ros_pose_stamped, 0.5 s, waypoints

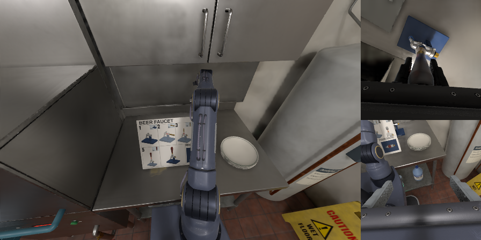R 280 -170 425, 17 81 -56, 98 -20 0, 110. L 195 752 210, 0 0 -100, 93 37 0, 34. Base. Head 84 42. Camera -21 85 707, 8 74 -67, 99 -10 0
right_pose: {position: {x: 0.2801, y: -0.1704, z: 0.4245}, orientation: {x: -0.684, y: -0.558, z: -0.363, w: 0.297}}
right_gripper: {position: 0.1100}
left_pose: {position: {x: 0.1953, y: 0.7524, z: 0.2096}, orientation: {x: -0.560, y: -0.828, z: -0.001, w: 0.001}}
left_gripper: {position: 0.0341}
base: {forward: 0.0000, left: 0.0000, turn_left: 0.000}
head: {pan: 1.467, tilt: 0.732}

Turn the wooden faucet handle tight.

right_pose: {position: {x: 0.2805, y: -0.1705, z: 0.4245}, orientation: {x: -0.684, y: -0.558, z: -0.363, w: 0.297}}
left_pose: {position: {x: 0.1949, y: 0.7523, z: 0.2097}, orientation: {x: -0.560, y: -0.828, z: -0.001, w: -0.001}}
left_gripper: {position: 0.0461}
base: {forward: 0.0000, left: 0.0001, turn_left: 0.000}
